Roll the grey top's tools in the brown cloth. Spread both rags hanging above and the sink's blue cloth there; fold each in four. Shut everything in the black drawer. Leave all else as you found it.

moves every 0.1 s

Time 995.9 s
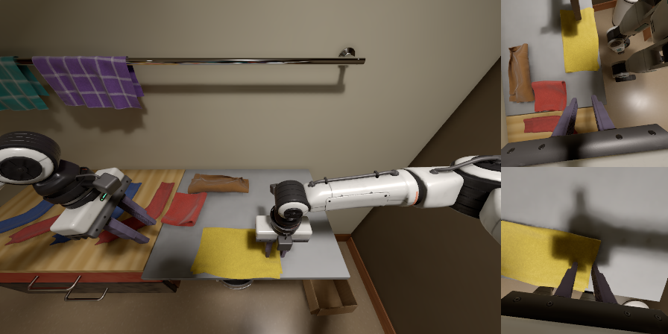C542 R519633301498600500600502501034e594548294 L436601302521597508501508400035e367543246 E500542

hold
hold
R499504499500500500504
R499504499500500500496
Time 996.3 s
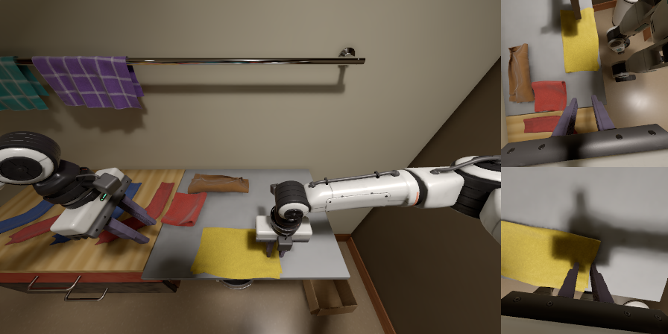C542 R519633301497600501600503500027e594548294 L436601302521597508501508400035e367543246 E500542

R498504499
R498504499499499501490
R497504499499499501490
R497504499499500501490
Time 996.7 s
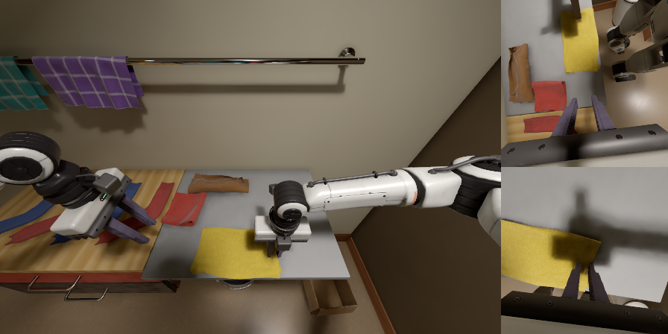C542 R519633301497600500600503501018e593548294 L436601302521597508501508400035e367543246 E500542

R497504499500500501496
R496504499500500500491
R496503499
R497504499499500501497
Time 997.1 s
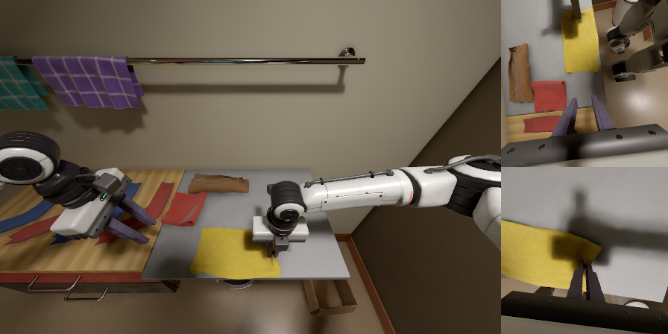C542 R517633301497600501600503501003e592548294 L436601302521597508501508400035e367543246 E500542

R497504499
R497504499
R497504499
R497504499
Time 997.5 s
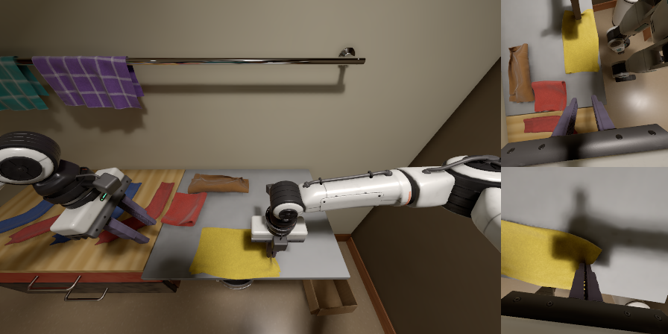C542 R516633301497600500600503501003e592548295 L436601302521597508501508400035e367543246 E500542

R497504499
hold
hold
R499504499
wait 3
R499501500
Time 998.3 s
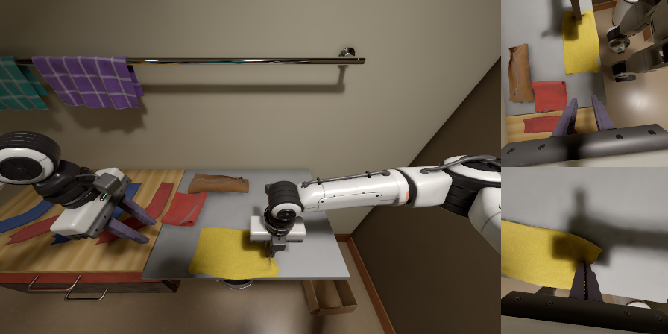C542 R516633301497600500600503501003e591548295 L436601302521597508501508400035e367543246 E500542

R499499500
R499496500
R500492500500500501500
R500490500500500502500
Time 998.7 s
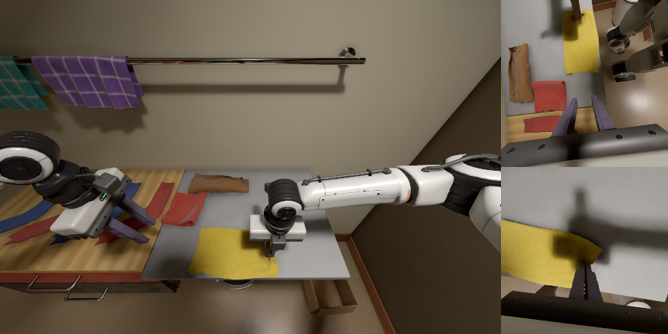C542 R515631301497600500600503501003e591547295 L436600302521597508501508400035e367543246 E500542

R499490500
R499490500499500501500
R499491500499500501500
R500493500500500501500
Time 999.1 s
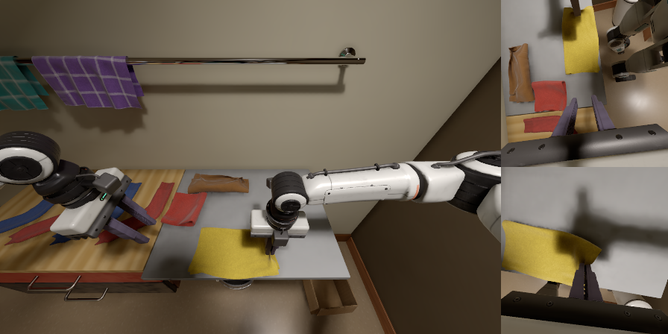C542 R515626301494600499600506501003e593546294 L436600302521597508501508400035e367543246 E500542

R500495500
R500497500500501501500
hold
R500501500
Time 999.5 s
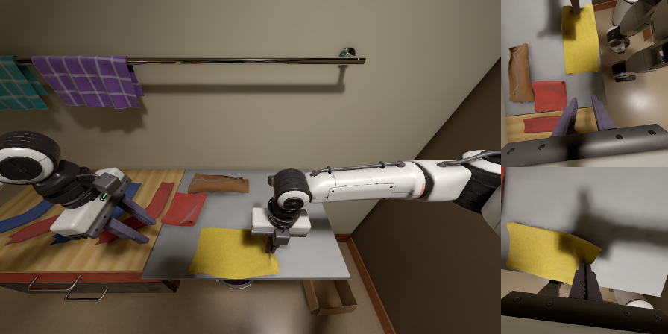C542 R515625301493600500600507500003e594545294 L436600302521597508501508400035e367543246 E500542

hold
hold
hold
R498496500 L498500500
R497492500 L497499500
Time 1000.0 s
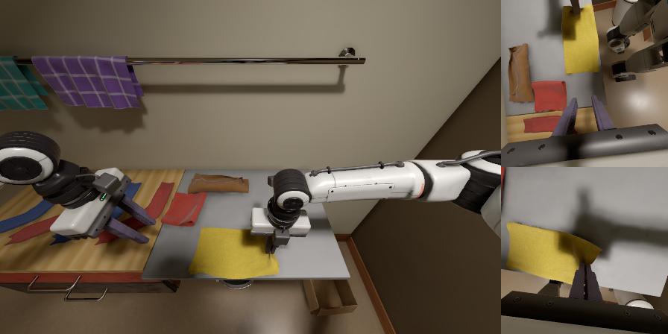C542 R515624301493600499600507500003e593545294 L436600302521597508501508400035e366543246 E500542

R495489500 L495498499
R494487501 L494498499501499500500
R491485501 L493498499
R488486500500500501500 L493497499
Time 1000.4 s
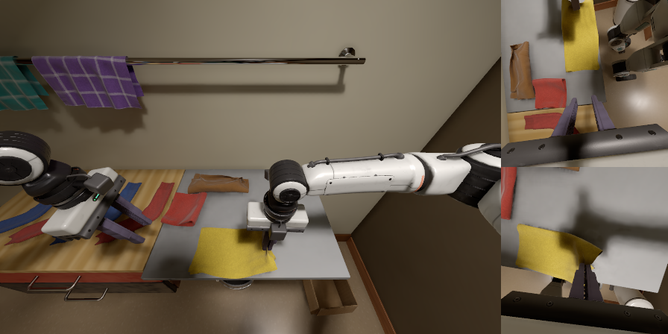C542 R512619301493600500600507500003e591543295 L433600302521597509501509400035e366542243 E500542

R485487501 L493497499
R484488501500500501500 L492497499
R483490501500500502500e487492505 L492497499
R482493501e486493505 L492497499
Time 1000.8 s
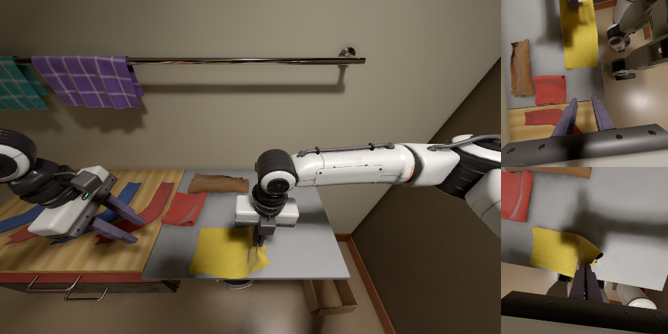C542 R505613301491600500600509500003e586540298 L430598301521597509502509400035e365540240 E500542

R481495501500501502500e487500504 L492496499
R480496500e486501504 L493496499
R481497501501501502500 L493497499
R480498501 L493498499
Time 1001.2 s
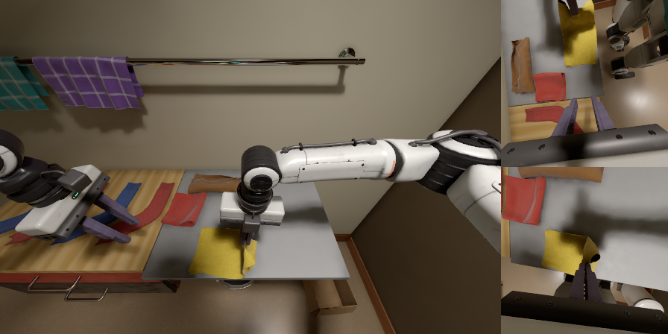C542 R496612301488599500599512499003e579540299 L426597301521597509501509400035e364539237 E500542

R480500501500501502500 L493497499
R480503500 L493497499
R481505501500500502500 L494497499
R481505501500501502500 L494498499
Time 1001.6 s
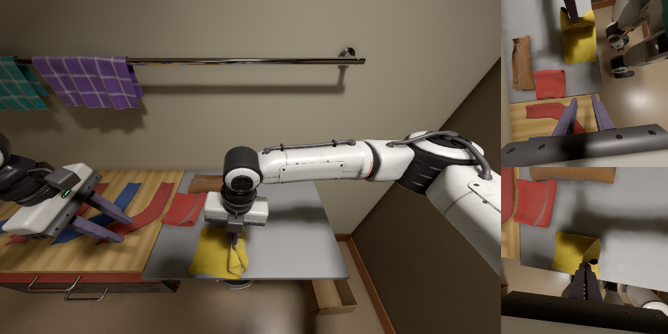C542 R488613302486599500599514498003e572541301 L424596300521597509501509400035e364537235 E500542

R481506501501501502500 L494498499
R481506501501500502500 L494498499
R482508501500501502500 L494497499
R483510500 L494497499
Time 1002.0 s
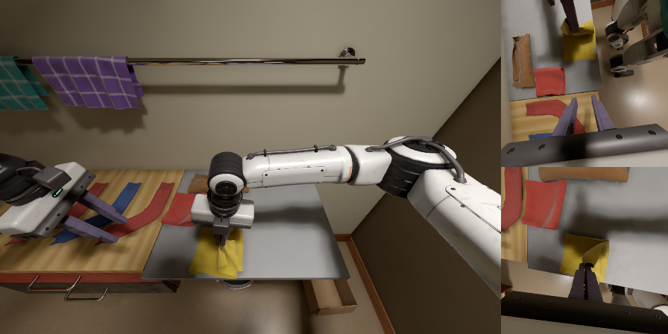C542 R479616302484599500599516497003e565544301 L421594300521597509501509400035e364536233 E500542

R485512500 L495498499
R486513501501500502500 L495498499
R487514501 L496498500
R488515500500501501500e489506499 L498499500
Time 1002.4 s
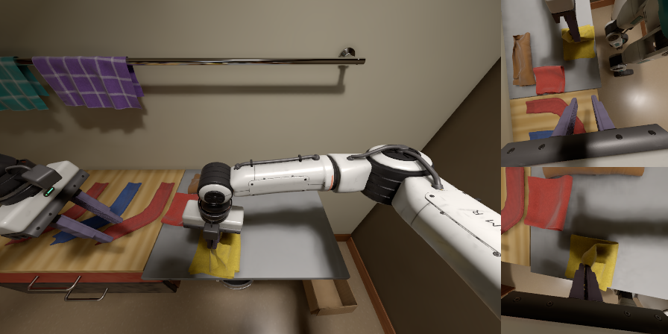C542 R473621302482598501598518497003e560548301 L419593300521597509501509400035e363536231 E500542

R491515501500501501500
R493514500 L499500500
R496512500
R496509500
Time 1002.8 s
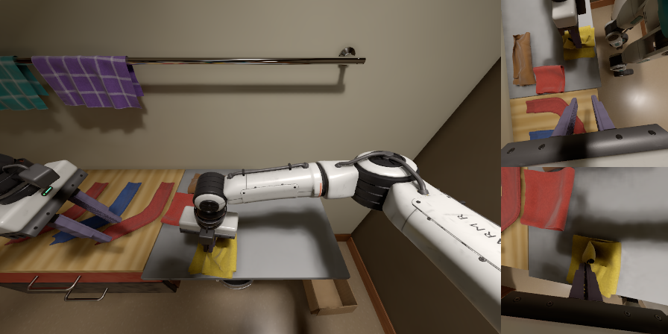C542 R470627302481598501598519496003e557551300 L418593299521597509501509400035e363535231 E500542

L500500500
hold
hold
hold
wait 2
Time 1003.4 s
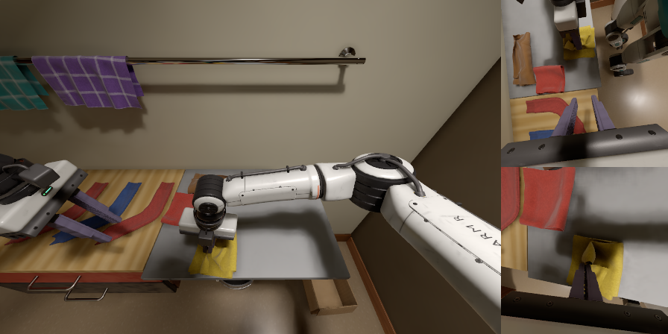C542 R469628303481598501598519496003e556551300 L418593299521597509501509400035e363535231 E500542

R498500500500500500507
R496500500500500501516
R495500500
R495500501500501501525
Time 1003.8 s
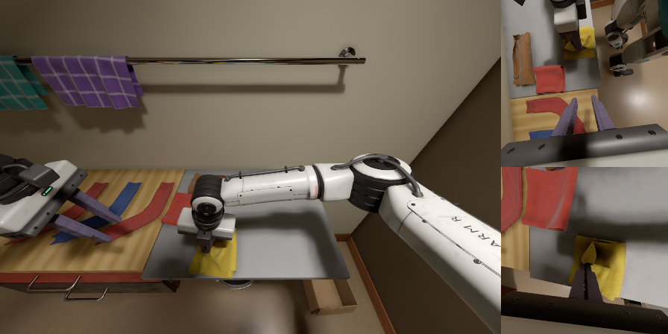C542 R467628303480598501598520496012e555552300 L418593299521597509501509400035e363535231 E500542

R495499500
R495499500500500501500
R494499500500500502500
R493499499500500502500
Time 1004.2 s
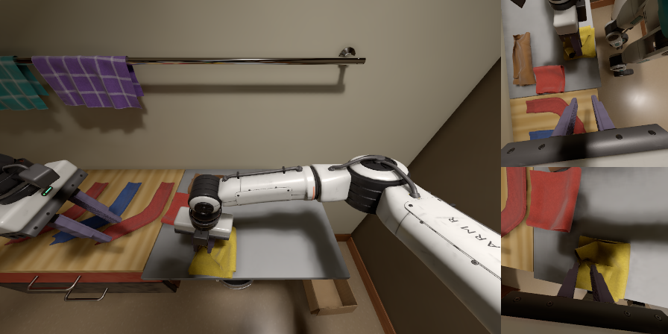C542 R465628303478598501597522495028e554552300 L418593299521597509501509400035e363535231 E500542

R492499499500500502500
R493498499500500502500
R496493500
R499489500
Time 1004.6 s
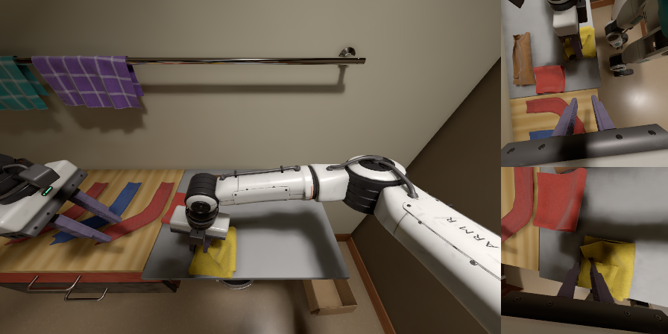C542 R462626302476597501597524495028e553552299 L418593299521597509501509400035e363535231 E500542

R500487500
R501487500500500500496
R505489502500500499500
R510490504500500498491e505490502
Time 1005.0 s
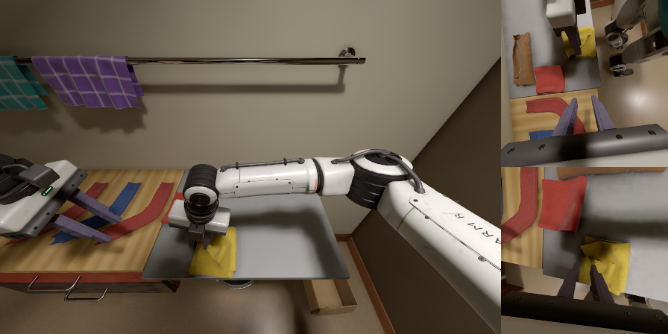C542 R464621303477597501597523495028e554549300 L418593299521597509501509400035e363536231 E500542

R512490504500500497500e506489502
R513491503500500497495e506490502
R513491504500500497500
R512492504500500497500
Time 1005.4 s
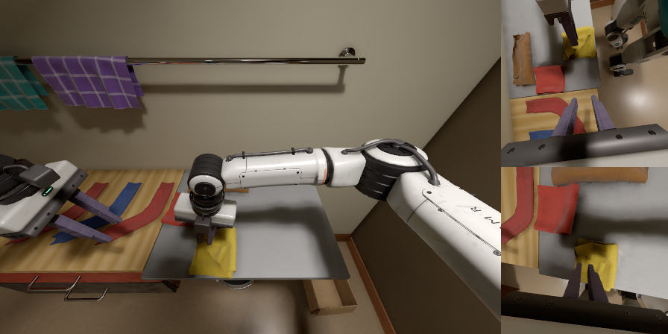C542 R469617304481598501598519495015e557545301 L418593299521597509501509400035e363535231 E500542

R507495502
hold
hold
hold
R504505505499499498496
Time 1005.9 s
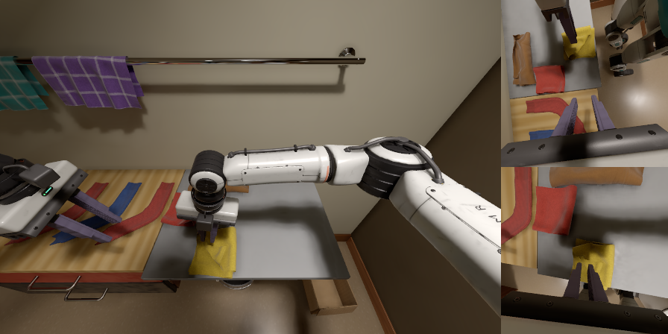C542 R471616305482598501598518495015e558544301 L418593299521597509502509400035e363535231 E500542

R508510510499498496493
R509512512500498496500
R509512512500497496491
R509511512500497496500
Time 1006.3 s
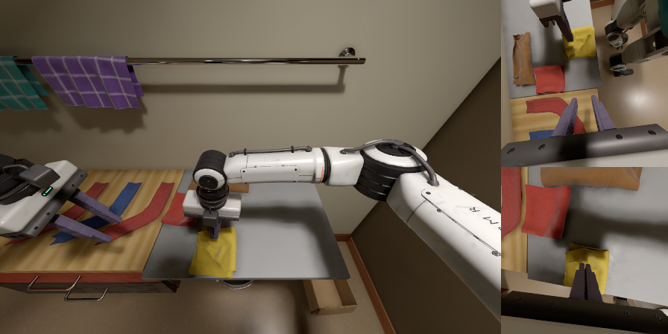C542 R475620310488599500599512499002e557545301 L418593299521597509501509400035e363535231 E500542

R508511511500498496500
R505511506500499497500
R502512501
R500511500
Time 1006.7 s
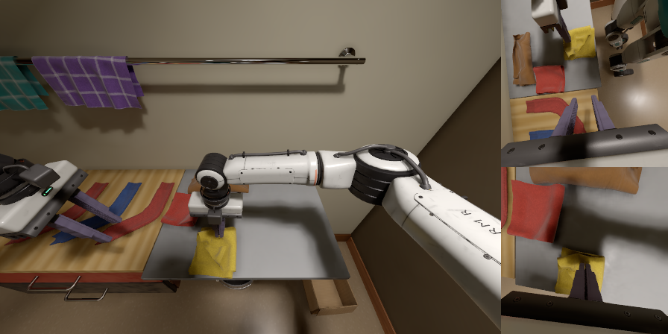C542 R477626313492600499600508501002e555547301 L418593299521597509501509400035e363535231 E500542

R500511500500500499500
R500512499
R500511498
R499506496
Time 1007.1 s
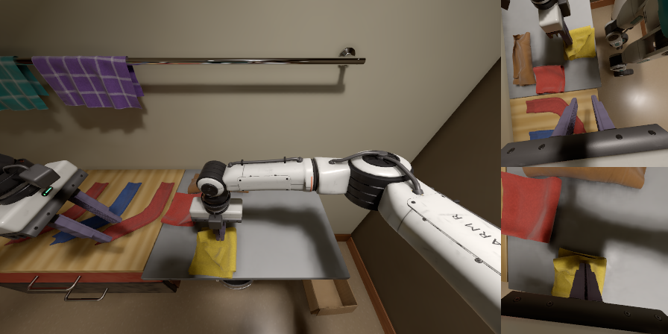C542 R477631312493600499600507501002e554550300 L418593299521597509501509400035e363535231 E500542

R498502493
R498500491
R498500491
R498497492
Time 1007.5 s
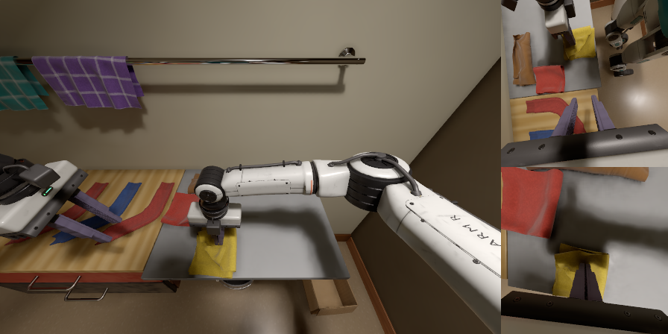C542 R476631309493600499600507501002e554551300 L418593299521597509501509400035e363535231 E500542

R496494493500500501500
R495493494
R496494495500500501500
R495495494500500501500e497494501
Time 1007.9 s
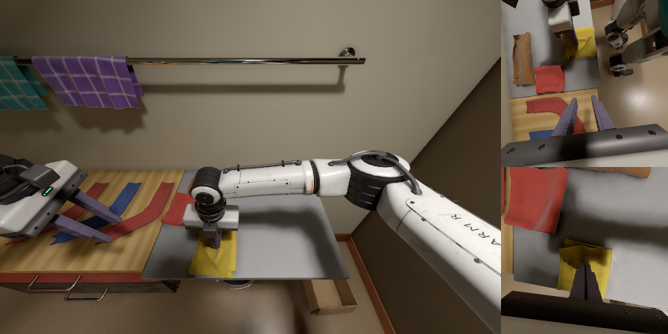C542 R474628306492600499600508501002e554550300 L418593299521597509501509400035e363535231 E500542

R494496494500500501500
R493497494500500501500
R493498494
R493500493500500502500
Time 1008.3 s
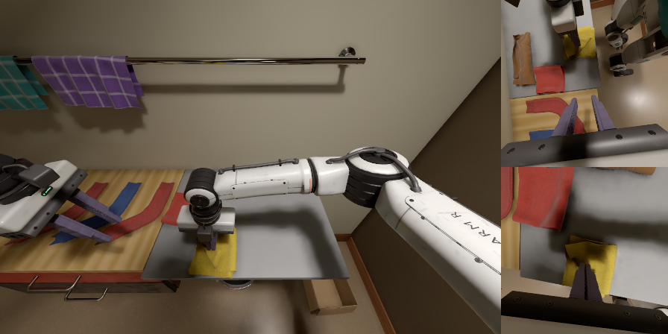C542 R471627303491600500600509501002e552548300 L418593299521597509501509400035e363535231 E500542

R493502492500500503500
R493502492
R494502492500500502500
R494503493500500502500
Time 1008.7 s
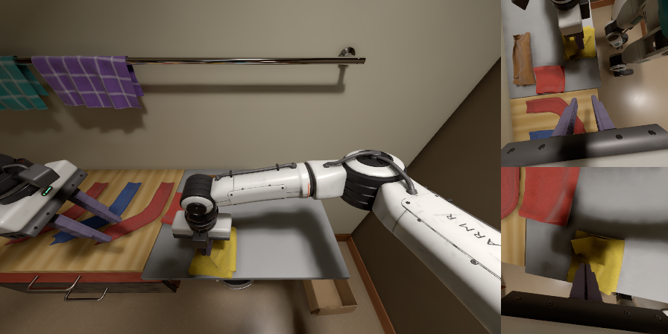C542 R468628300487599500599513501002e552550300 L418593299521597509501509400035e363535231 E500542

R494503493500500502500
R494503493
R494503493500500502500
R494503493
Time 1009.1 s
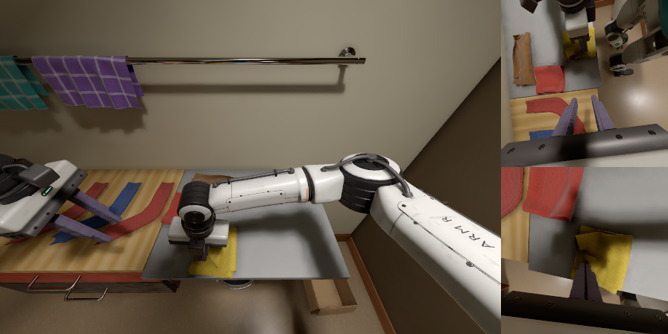C542 R466629297484599500599516501002e551551299 L418593299521597509501509400035e363535231 E500542

R495502493500500501500
R494502492500500501500
R494502490500500502500
R494501490
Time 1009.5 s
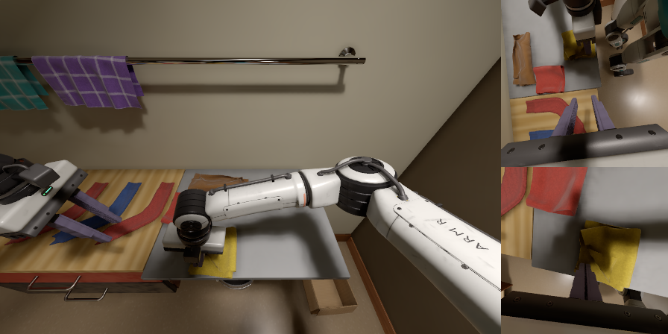C542 R463630293482598500598518501002e549553299 L418593299521597509501509400035e363535231 E500542

R495499492
R498491495
R502483500
R505479503
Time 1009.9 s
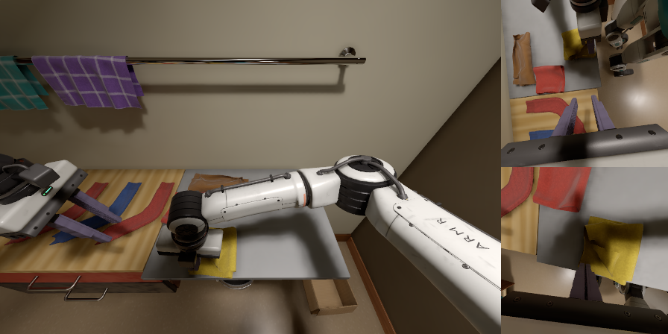C542 R462626291482598500598518501002e549551299 L418593299521597509501509400035e363535231 E500542

R505478504499500499500
R505478503e504484503
R505480502500500499500e504484503
R503488501e502494501
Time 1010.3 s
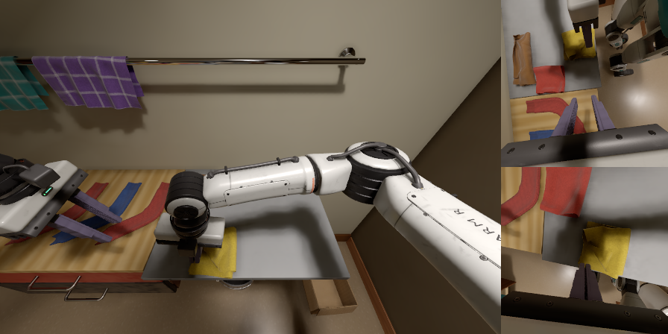C542 R465617292483599499599517501002e551545300 L418593299521597509501509400035e363535231 E500542

Re500499500
hold
hold
R509503500500500499500
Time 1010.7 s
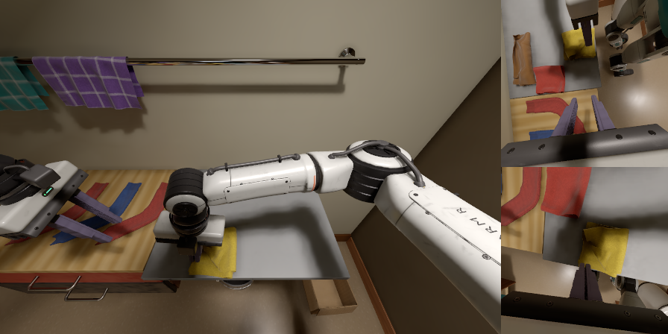C542 R465616292483599499599517501002e551545300 L418593299521597509501509400035e363535231 E500542

R518506501500500497500
R522507501500500497500
R522507501500500497500
R521507500500500497500
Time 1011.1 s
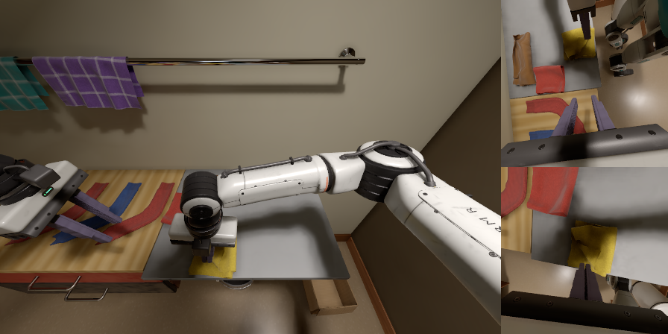C542 R474619293487599500599513501002e557546301 L418593299521597509501509400035e363535231 E500542

R521507500500500496500
R522507501500500496500
R520507501500500497500
R513510501500500498500
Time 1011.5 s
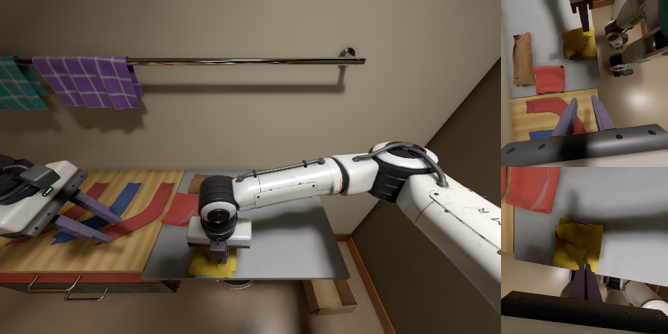C542 R482622293492600500600508501002e563546301 L418593299521597509501509400035e363535231 E500542

R505513500500500498500
R502514500
R501513500
R502513500500500499500e499502500
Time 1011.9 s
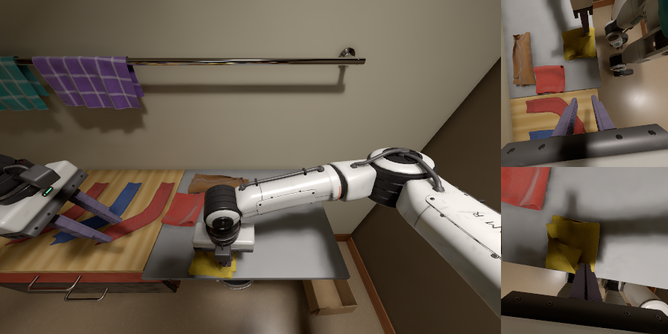C542 R484628293494600500600506501002e563549300 L418593299521597509502509400035e363535231 E500542

R501513500
R495508500
R491503499500500501500
R490500499
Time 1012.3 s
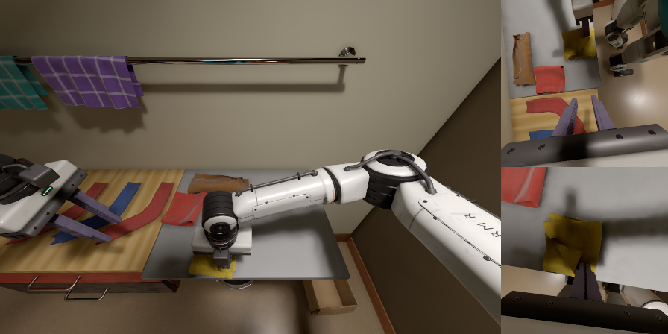C542 R483631293494600500600506501002e560550300 L418593299521597509501509400035e363535231 E500542

R490500500500500501500
R490500500
R489500499500500501500
R490500499
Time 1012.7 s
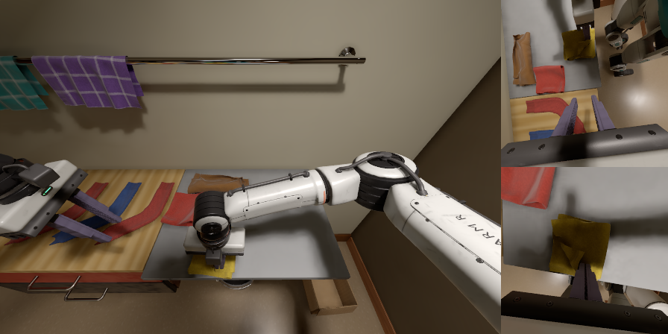C542 R478631293493600500600507501002e557551300 L418593299521597509501509400035e363535231 E500542

R490500499500500501500
R490500500
R489500500500500501500
R489500499500500502500
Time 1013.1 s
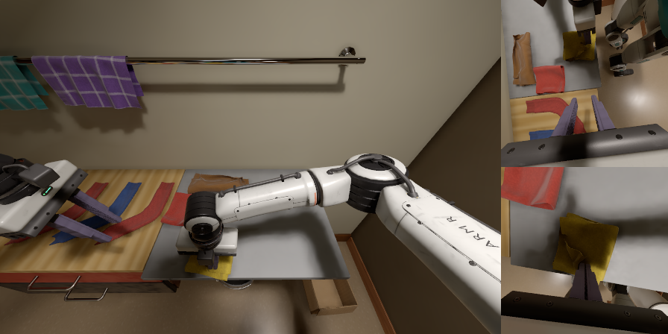C542 R474631292492600499600508501002e553551300 L418593299521597509501509400035e363535231 E500542

R490500499
R490500499501500502500
R489500499
R489500499500500502500
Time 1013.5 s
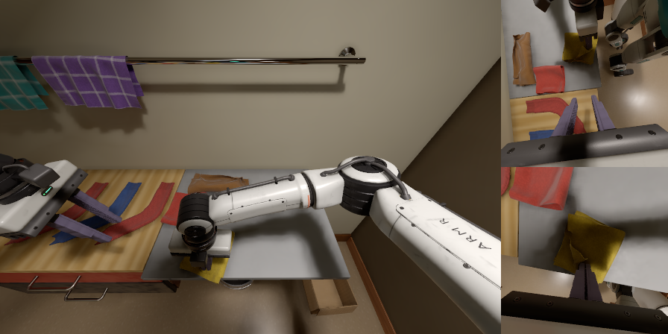C542 R469631292490599500599510501002e550552299 L418593299521597509501509400035e363535231 E500542

R490500499
R490500498
R490500499500500501500
R490500499500500502500
